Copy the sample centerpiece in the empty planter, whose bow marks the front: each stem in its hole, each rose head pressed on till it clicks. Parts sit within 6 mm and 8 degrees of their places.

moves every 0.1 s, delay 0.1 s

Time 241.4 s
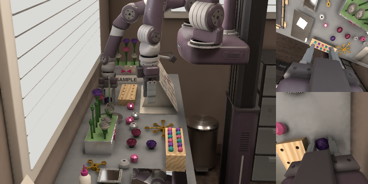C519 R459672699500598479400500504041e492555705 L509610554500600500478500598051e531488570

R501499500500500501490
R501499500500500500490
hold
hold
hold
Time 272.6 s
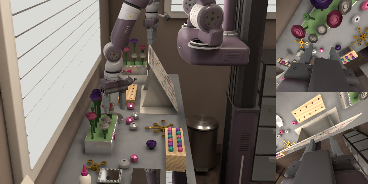C519 R518600733500600500530500595051e536477718 L481633577500600500582501557059e514514584

L550518505500494500500
L549518506500494500500
L547520506500495499500
L544521505500495499500
L536524504501496500500
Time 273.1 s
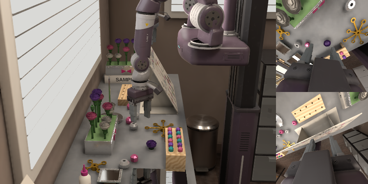C519 R518600733500600500530500595051e536477718 L506644580500600500576500565059e519518584

L526527502500497500500e489523494
L515526501500498500500e485524495
Re501501498 L508523500e487522496
Re499500500 L504517500e491518498
L502511500
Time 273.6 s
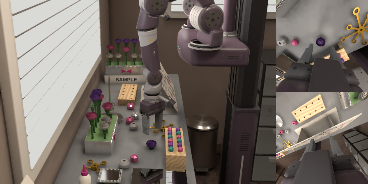C519 R517600733500600500530500595051e536477717 L514657581500600500574500567059e513530581

L501506500
hold
hold
hold
hold
L498507498
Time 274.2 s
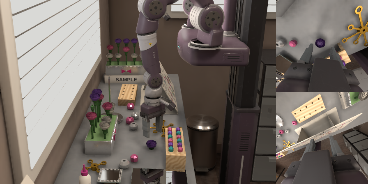C519 R518600733500600500530500595051e536477717 L514658581500600500574500567059e513531581

L497516497
L498523496
L498525497
L499522498
L500516499
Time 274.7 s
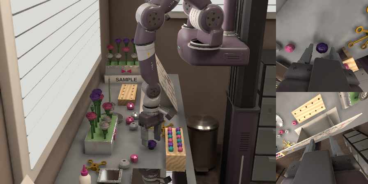C519 R517600733500600500530500595051e536477717 L512670580500600500574500567059e511543580

L501508500
hold
L501500500
L501500500500500500460
L501499500500500500460
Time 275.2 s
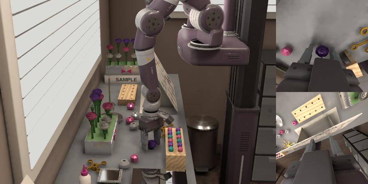C519 R518600733500600500530500595051e536477717 L512672580500600500574500567057e511545580

L501499500500500500460
L501499500500500500490
L501500499500500500490
L501499499500500500490
hold
hold
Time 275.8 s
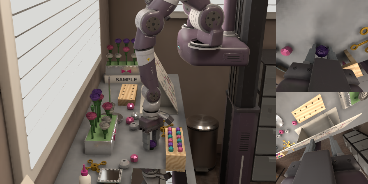C519 R518600733500600500530500595051e536477717 L512672580500600500574500568040e511545580

L501500500
hold
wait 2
L500492500
L499484500
L493475501500502500500
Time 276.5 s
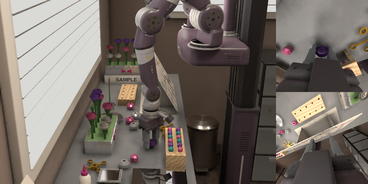C519 R517600733500600500530500595051e536477717 L512669580500600500574500567040e511542580

L484468502500504500500
Re499500500 L472464504500507500500e491466508
L464464506501510500500e490467510
Re499500501 L460465506501510499500e496470511
L458465505500510500500
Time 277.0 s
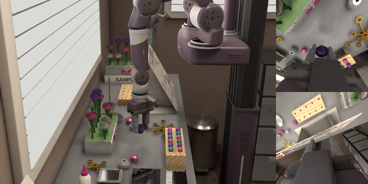C519 R517600733500600500530500595051e536477718 L497651582500600500582500557040e508525584

L459463506500511500500
L459462506500511500500
L459464506500510500500
L459464506501510500500
L458464506501510500500
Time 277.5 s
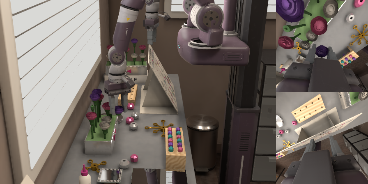C519 R518600733500600500530500595051e536477718 L475632585500600500591500540040e507513589

L460464506500511500500
L464467506500510500500
L468473505500508500500
L473485504500506500500
L480498503500505500500
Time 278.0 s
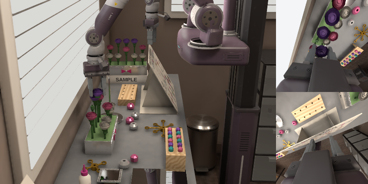C519 R518600733500600500530500595051e536477718 L456617588500600499597500525040e504509591

L488507501
L496510500501502501500
hold
L502501499
hold
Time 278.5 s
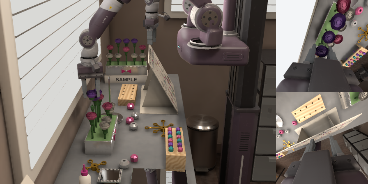C519 R518600733500600500530500595051e536477718 L453620588500600500598500521040e501513591

hold
hold
hold
hold
hold
L501504496
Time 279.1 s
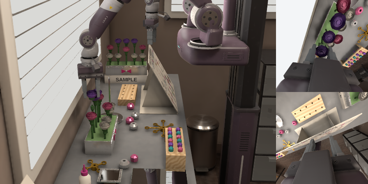C519 R518600733500600500530500595051e536477718 L453620588500600500598500522040e501513591

L501509493
L501511495
L501509498
L501508501
L500507502
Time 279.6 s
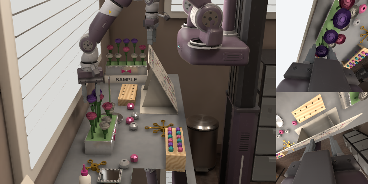C519 R517600733500600500530500595051e536477718 L453625587500600500598500522040e500517590

L500506502
L500506501
hold
hold
hold
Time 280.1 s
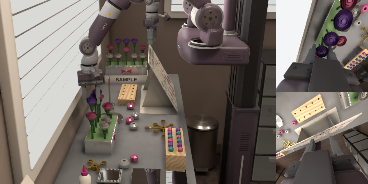C519 R518600733500600500530500595051e536477718 L453627588500600500598500522040e499518591

L504502497
L507502495
L506504496
L504507498
L503511499
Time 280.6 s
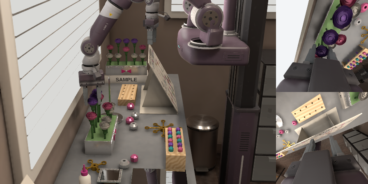C519 R518600733500600500530500595051e536477718 L454627586499600500598501522040e500518590

L502513499
L503509499
L503505499
L502502499
L501500499
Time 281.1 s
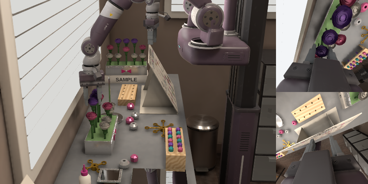C519 R518600733500600500530500595051e536477718 L454628586500600500598500522040e500518590

hold
hold
hold
L501500499500500500511
L501500499
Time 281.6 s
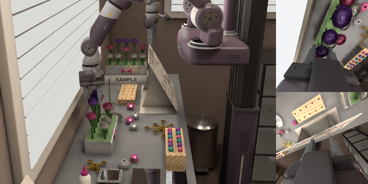C519 R518600733500600500530500595051e536477718 L454627586500600500598500522042e500518590

hold
L501499500
hold
hold
hold
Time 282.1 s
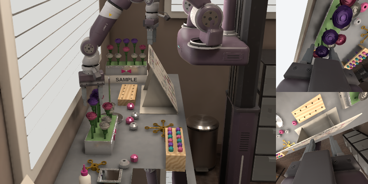C519 R518600733500600500530500595051e536477718 L454628586500600500598500522051e500518590

hold
hold
L501494499
L501488499
L501481500
L503475500500499500540
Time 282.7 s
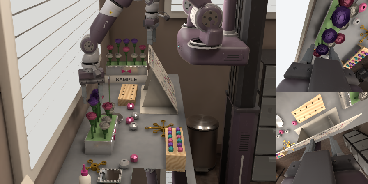C519 R518600733500600500530500595051e536477718 L454623586500600500598500522051e501514590

L512470499500495500540
L522469499500490500538
L527469499500488500500
L527469499500488500500
L523473499500490499500
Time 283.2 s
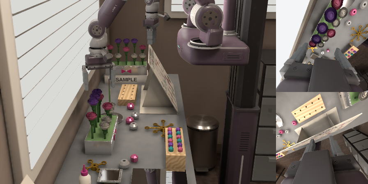C519 R518600733500600500530500595051e536477718 L464607586499600500593501537094e512499590

L520478499500492499500
L514485499500494499500
L510489499500496499500
L506494499
hold
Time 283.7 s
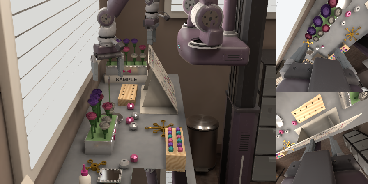C519 R518600733500600500530500595051e536477718 L471600586500600500589501546094e519492591

hold
hold
hold
hold
hold
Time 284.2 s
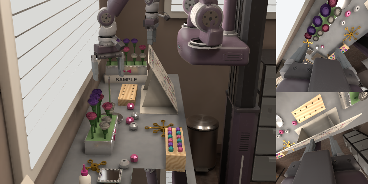C519 R518600733500600500530500595051e536477718 L471600586500600500589500546094e519492590

hold
hold
hold
hold
hold
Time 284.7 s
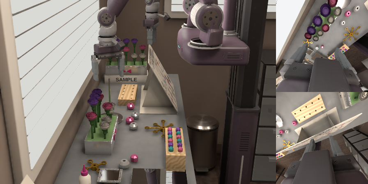C519 R518600733500600500530500595051e536477718 L471600586500600500589500546094e519492591

done
